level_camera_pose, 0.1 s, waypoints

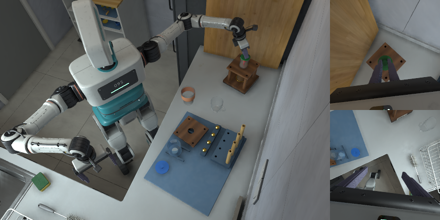R -391 1103 404, 0 100 0, -84 0 -55, 128. L 369 1194 1126, 33 94 6, 18 0 -98, 19. Base. Camera 2198, -8 84 54, 100 10 0
R402776351500600500416500445128 L592799531533594506518500402019 B500500500

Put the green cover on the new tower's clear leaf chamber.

L592801532533594506518500402015
